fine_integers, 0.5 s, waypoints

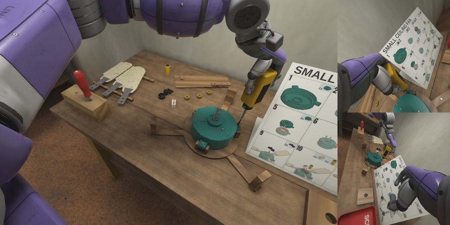R 462 -332 321, 0 0 -100, 61 79 0, 16, tips 17 25 106, 17 69 108, 6 44 74, -10 40 66. L 579 25 221, -3 -5 -100, -82 57 -1, 36, tips 16 -19 125, 21 -71 126, 4 -70 125, -12 -66 122. Base. Head 32 47. Camera 160 43 492, 58 36 -73, 53 -85 0
46225,-33175,32145,10118,29713,51,1578,1671,2532,10616,1728,6870,10795,632,4350,7405,-986,4047,6601,57929,2534,22066,14268,-27412,505,3619,1563,-1918,12456,2095,-7055,12577,413,-7018,12519,-1191,-6552,12163,0,0,0,5636,8194

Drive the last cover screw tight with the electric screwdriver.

46277,-33180,32165,10118,29714,47,1606,1664,2529,10608,1732,6861,10789,634,4309,7360,-985,4047,6611,57841,2618,21766,315,-30782,87,2120,1585,-4726,11660,2034,-5360,12158,458,-6250,12343,-1139,-6237,12105,17,11,0,5634,8194
